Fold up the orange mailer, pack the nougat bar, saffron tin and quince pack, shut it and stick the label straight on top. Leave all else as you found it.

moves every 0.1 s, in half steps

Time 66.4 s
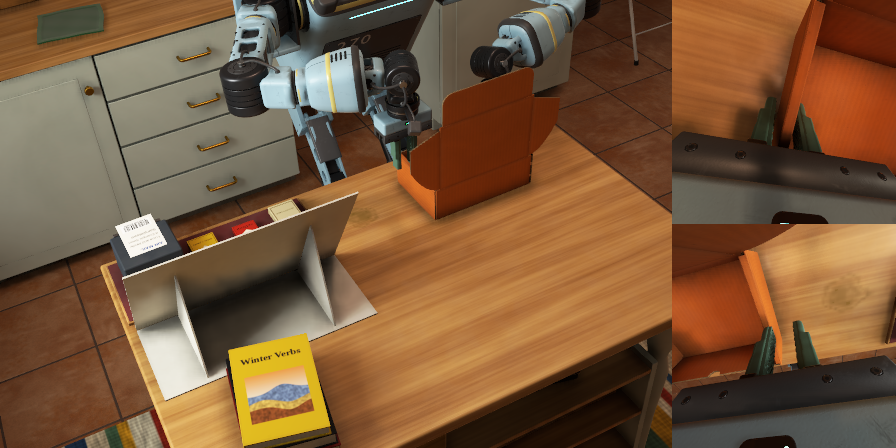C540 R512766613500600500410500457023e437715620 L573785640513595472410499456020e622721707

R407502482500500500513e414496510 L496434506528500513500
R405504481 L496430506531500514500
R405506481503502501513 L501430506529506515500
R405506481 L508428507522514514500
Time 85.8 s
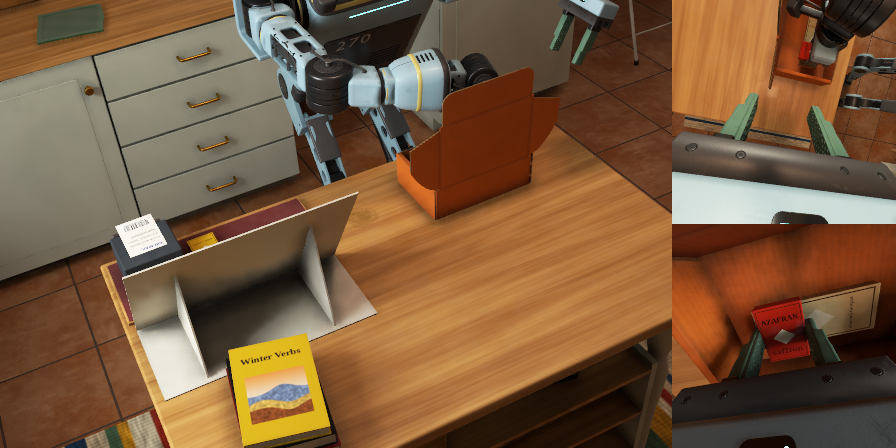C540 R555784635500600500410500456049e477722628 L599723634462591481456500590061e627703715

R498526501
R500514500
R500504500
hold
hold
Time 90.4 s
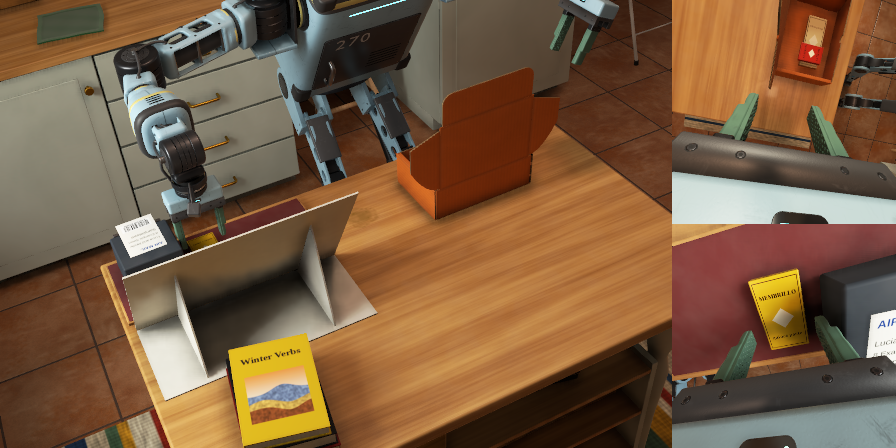C540 R408779579500600500410500457073e377719650 L599723634462591481456500590061e627703715

hold
R506520493500502500500
R507540488
R505544491502502499500e511504486
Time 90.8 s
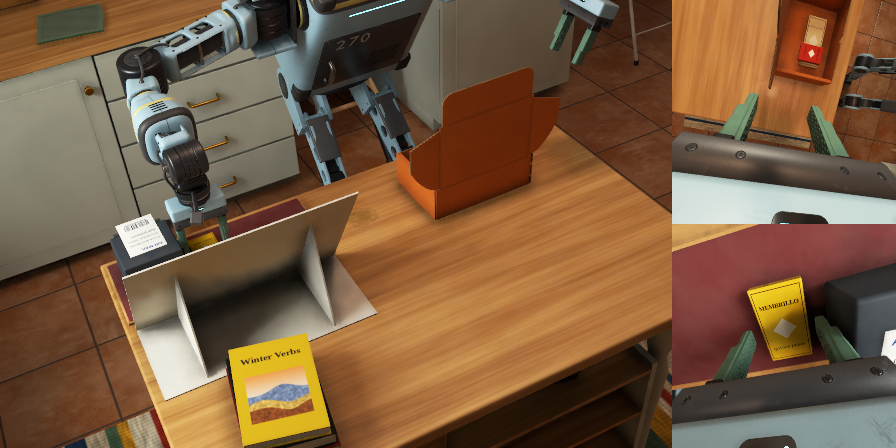C540 R409785578500600500409500458073e378720649 L599723634462591482456500590061e627703715

R503534496
R502516499
hold
hold
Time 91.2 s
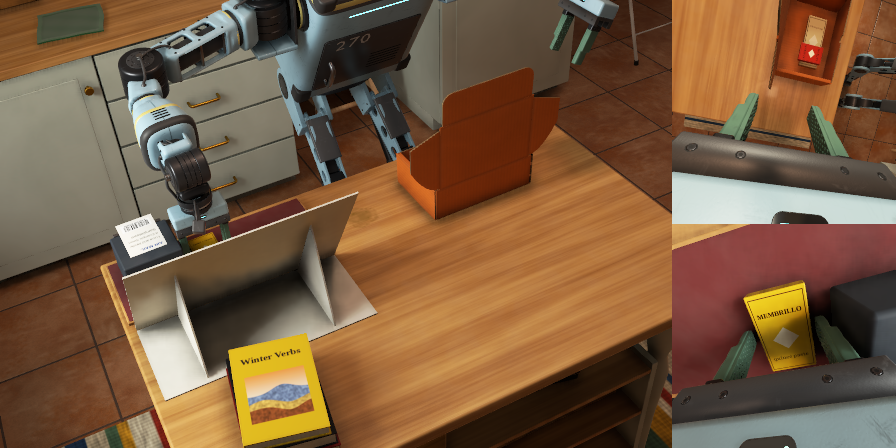C540 R409788577500600500409500458073e379720648 L599723634462591481456500590061e627703715

R499500498500500500460
R499500498500500500460
R500500500500500500460
R501500502500500500490
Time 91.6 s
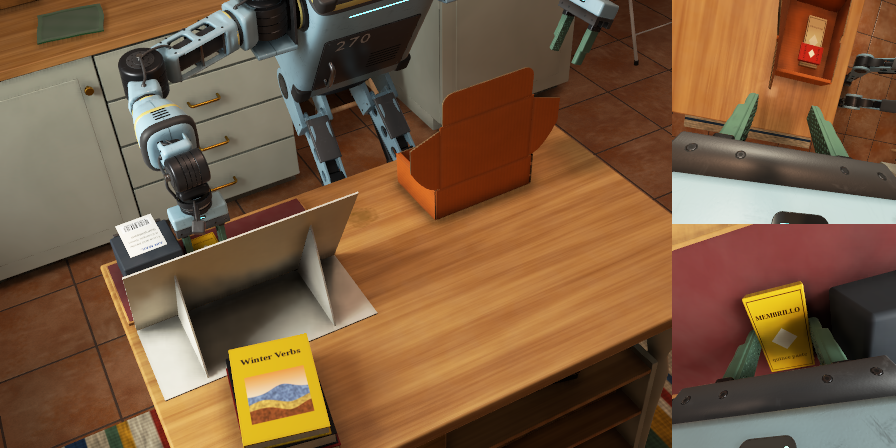C540 R409788577500600500409500458058e379720647 L599723634462591482456500590061e627703715

R501496502500500500490
R503476501500500500490
R508450503
R526434508
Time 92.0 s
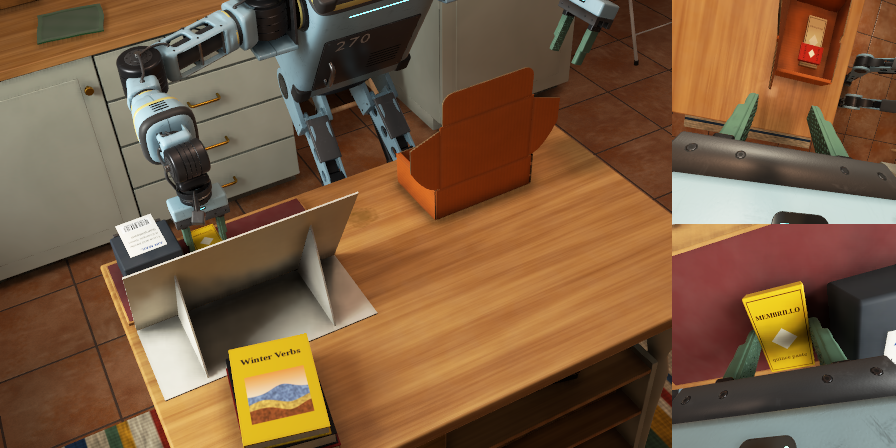C540 R411781578500600500409500458057e378719648 L599723634462591482456500590061e627703715

R545428512
R568436512
R583446516
R592456521e527486472
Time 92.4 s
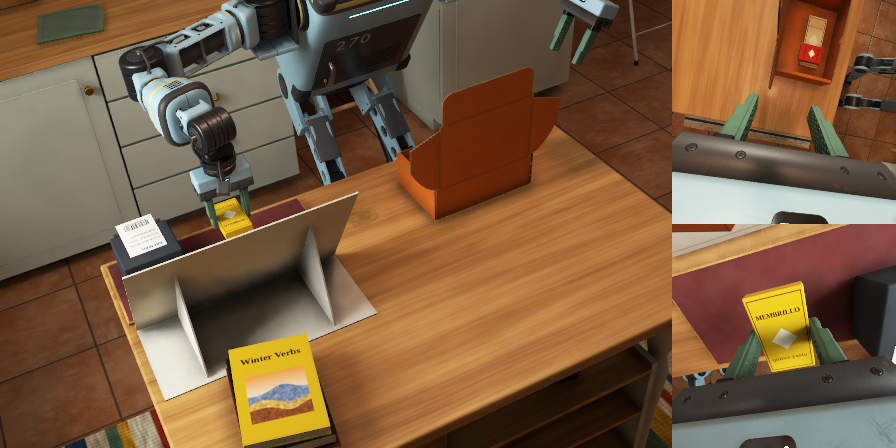C540 R427768581500600500409500458057e381717645 L599723634462591482456500590061e627703715

R593462524500498500500
R597470527
R595482532
R596492539
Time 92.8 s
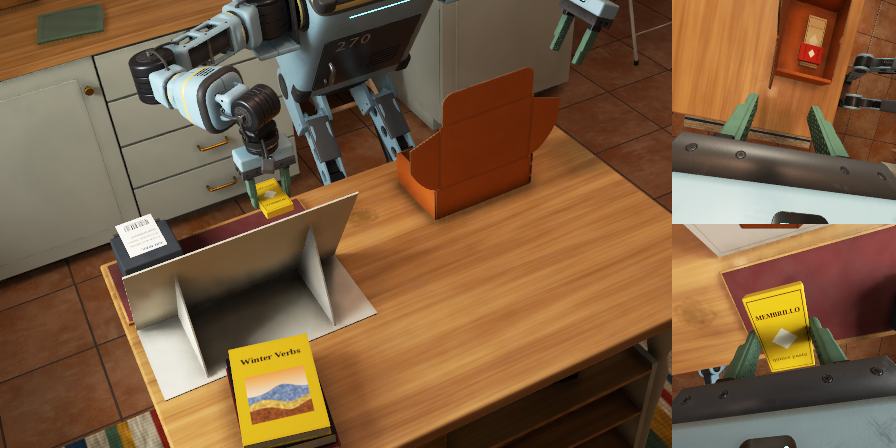C540 R448762588500600500409500457057e388715639 L599723634462591482456500590061e627703715

R597498540e541494470
R595502541e545490470
R596502543500498500500 Le500502500
R595504541e555502467
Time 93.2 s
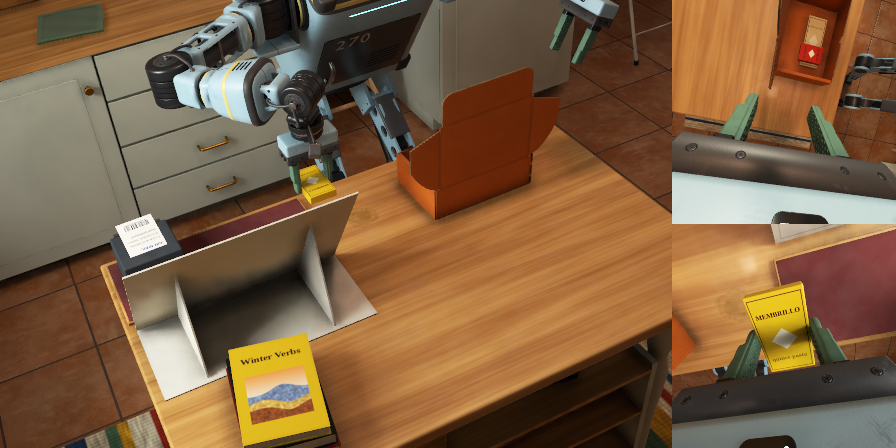C540 R469763597500600500410500457057e398714632 L599723634462591482456500590061e627703715

R595504541e564494467
R595498541
R594504544
R594504544
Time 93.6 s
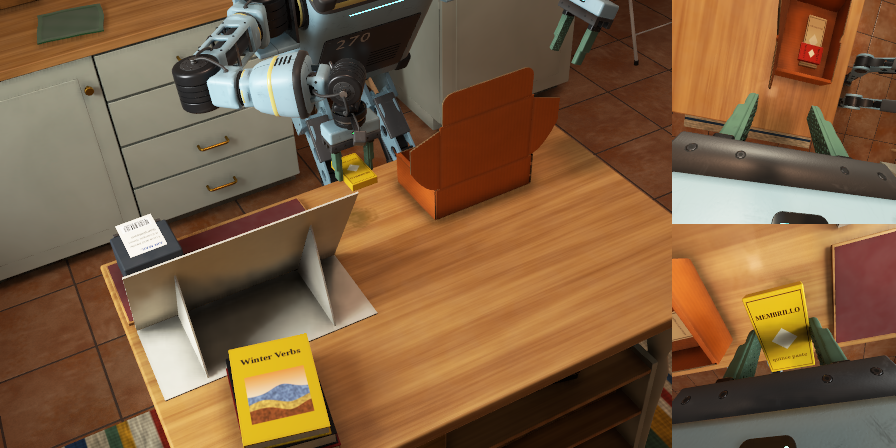C540 R491763606500600500410500457057e413714625 L599723634462591482456500590061e627703715

R595502541
R595502541e586492481
R595502541
R595502541
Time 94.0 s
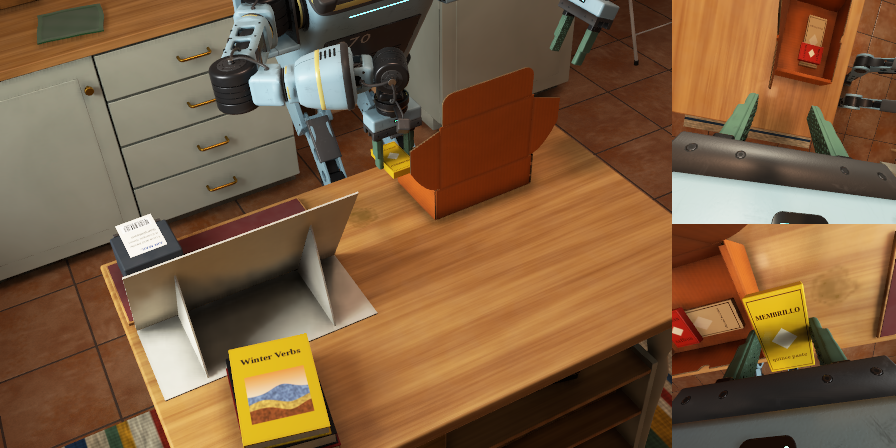C540 R512764615500600500410500457057e432714620 L599723634462591482456500590061e627703715

R595502541500498500500
R593502542
R588502540e590496508
R574502534e571494510
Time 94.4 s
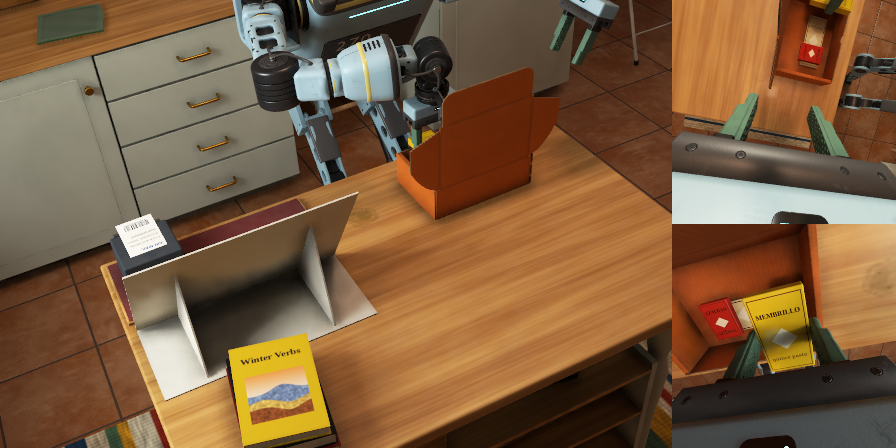C540 R532765624499600501410500456057e453714620 L599723634462591482456500590061e627703715

R556500524
R530500512
R509500505
R500500500499500498500
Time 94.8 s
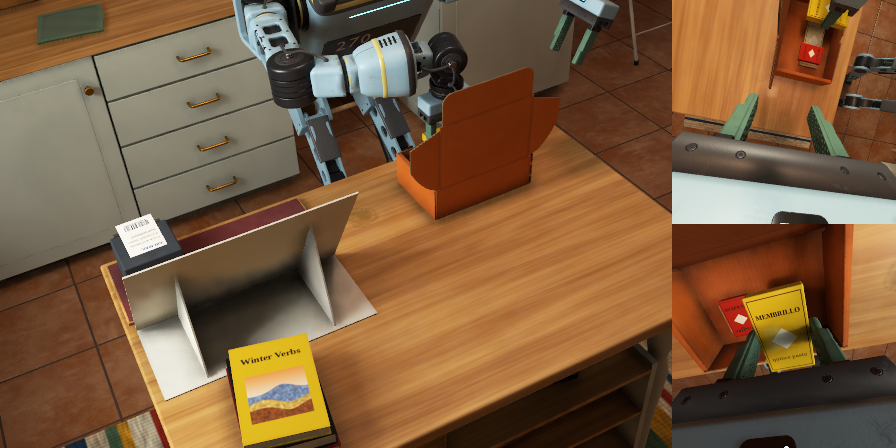C540 R538765627500600500410500456057e460714622 L599723634462591482456500590061e627703715

hold
R500502500
R500522500
R498544501
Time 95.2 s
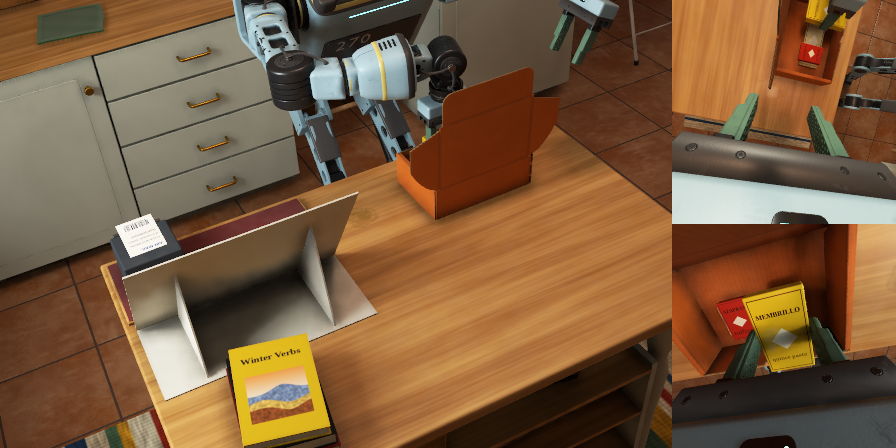C540 R538768627500600500410500456057e460715622 L599723634462591481456500590061e627703715

R498562501
R500568500
R500556500
R500540500e503514501
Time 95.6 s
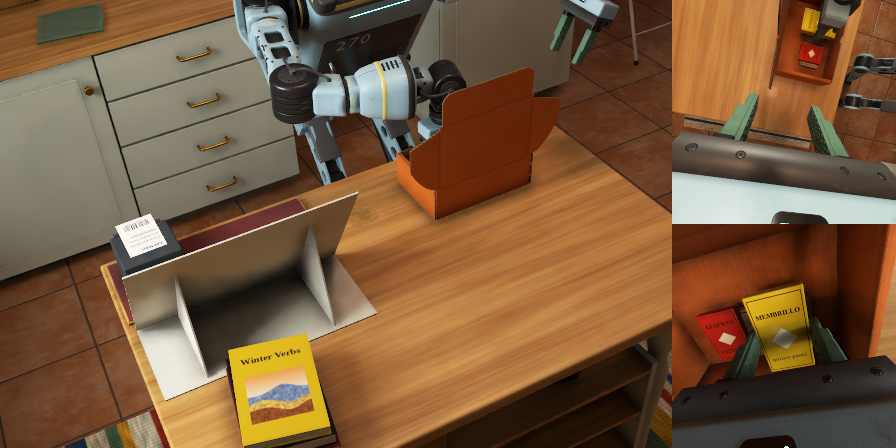C540 R537781627500600500410500456057e460722622 L599723634462591482456500590061e627703715

R500530500
R500524500
R500514500
hold
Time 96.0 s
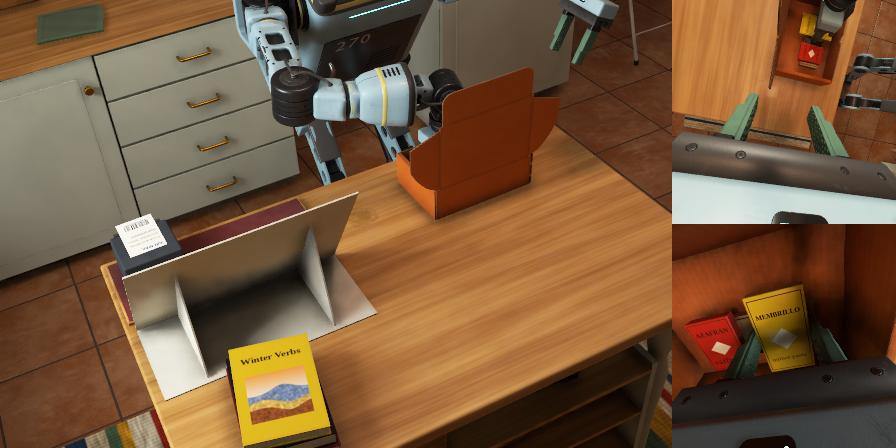C540 R537785627500600500410501456057e460724622 L599723634462591481456500590061e627703715

hold
R500502500498500501515
hold
hold
hold
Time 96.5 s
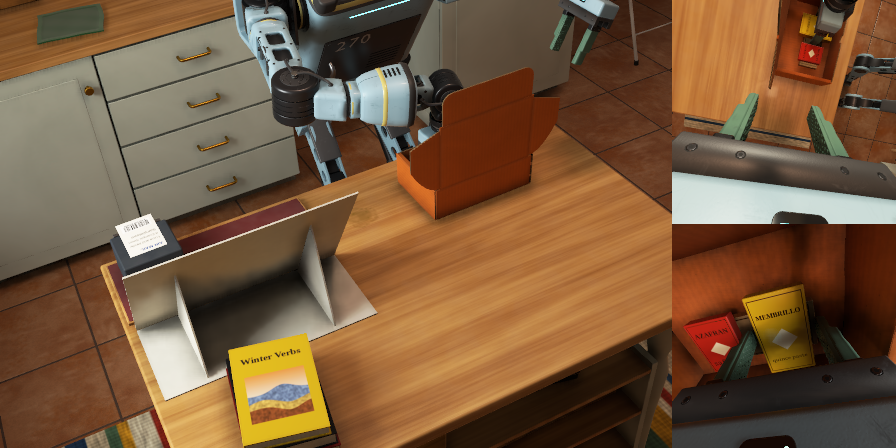C540 R537786627500600500410500456072e460724622 L599723634462591482456500590061e627703715

R500484500
R500454500
R497426499 L492500493500500500497
R495408498502500499500 L475502481
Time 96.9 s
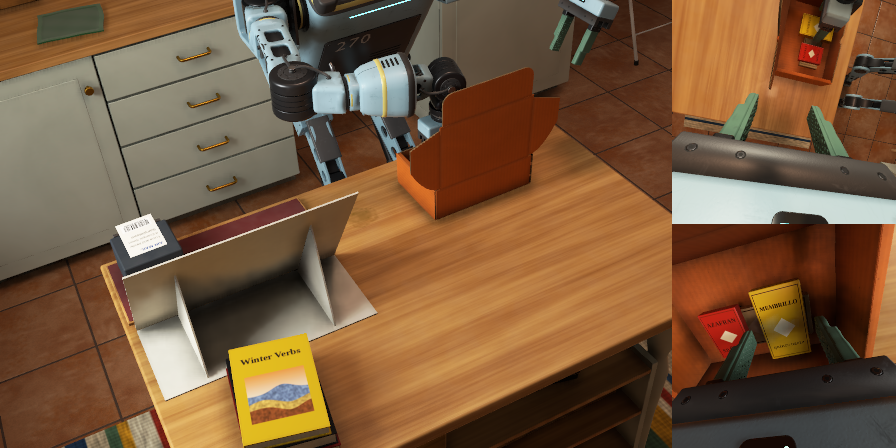C540 R537777627500600500410500456072e460720622 L598723634462591482456500590060e626703714

R484406490505500496488e478452495 L458504467500500500494
R464412480506500490500e445458491 L444504456
R450420469507500486481e427470490 L434504449500500500495
R446424461508500485500 L428504446
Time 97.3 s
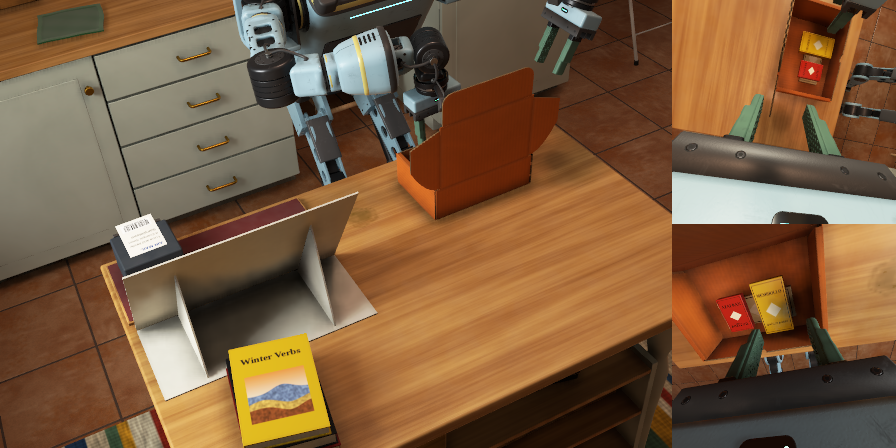C540 R530757623507600503410508456050e449711620 L587724625462591482456499590049e620703705

R450426455508500485488 L424504447497500499491
R455428448508500485500 L422506453
R463428440508500485489 L425502458500500500493
R468432433508500485500 L432502464
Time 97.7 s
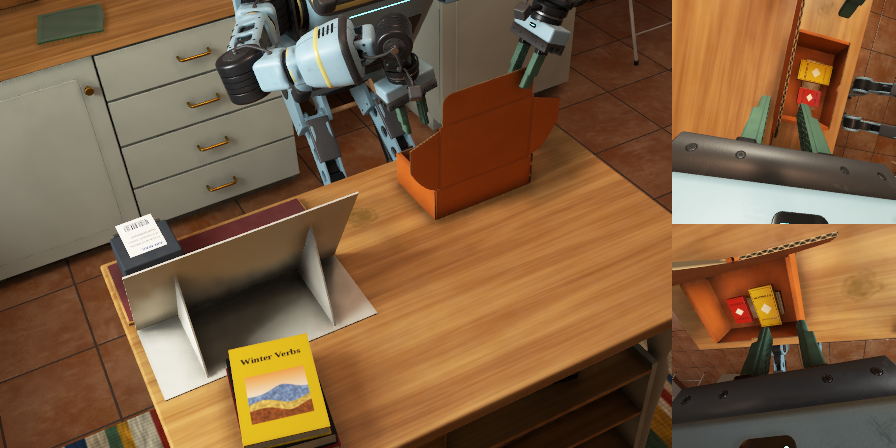C540 R520740611519598510412521457026e436708620 L570725614462591481456500590033e609702694

R477442424508500483487 L445502473500500500497
R490458414509500482500e504490498 L463502482e478494486
R502480406509500482487e523496498 L479500488498500501470e488492493
R514500403508500483500e541500498
